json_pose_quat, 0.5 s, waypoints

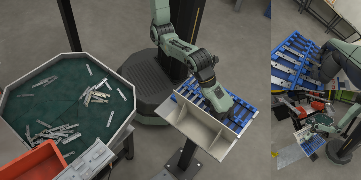R 95 597 103, 0 2 -100, -25 97 3, 9, tips 22 34 129, 24 73 131, 8 52 87, -14 49 77. Base. Camera 620 923 1010, -26 -52 -81, -89 45 -1
{"arm": {"position": [0.095, 0.597, 0.103], "rotation": [0.001, 0.125, -0.992, -0.013], "gripper": 0.009, "thumb": [0.022, 0.034, 0.129], "index": [0.024, 0.073, 0.131], "middle": [0.008, 0.052, 0.087], "ring": [-0.014, 0.049, 0.077]}, "base": [0.000, 0.000, 0.000]}

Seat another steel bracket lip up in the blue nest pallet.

{"arm": {"position": [0.119, 0.501, 0.127], "rotation": [0.000, 0.080, -0.997, -0.003], "gripper": 0.006, "thumb": [0.022, 0.038, 0.129], "middle": [0.008, 0.053, 0.090], "ring": [-0.014, 0.049, 0.080]}, "base": [0.000, 0.000, -0.001]}
